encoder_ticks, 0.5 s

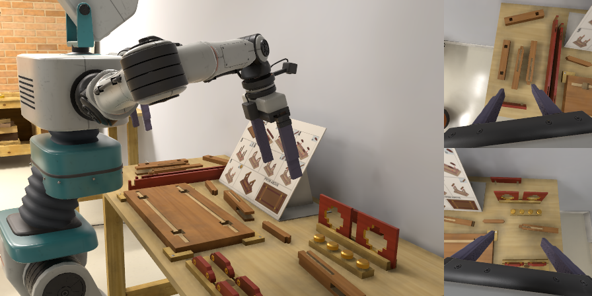R joints 39 106 -25 125 -83 81 -137, 366 -442 238, 30 -8 -95, -26 -97 0, 128. L joints 96 82 -82 123 -92 94 -130, 400 377 198, 21 6 -98, 16 -99 -2, 73. Torso joints 337. Base. Camera -282 -1159 494, 55 80 -22, 83 -56 1
2491,3255,1762,3472,1101,2973,485,128,3137,2976,1114,3445,997,3117,568,73,337,0,0,2048

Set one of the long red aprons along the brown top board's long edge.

2491,3256,1759,3472,1101,2970,485,128,3080,2746,1048,3337,971,3071,609,19,338,0,0,2048
